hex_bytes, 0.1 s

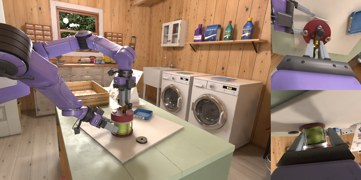R -102 343 681, 70 56 44, -53 0 85, 79. L -42 225 681, 1 100 0, 73 0 68, 20. Base. Camera 394, 1 23 97, 100 -4 0

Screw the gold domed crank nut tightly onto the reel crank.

8008008008008008004137FE8068067FC80086CFFF800800800
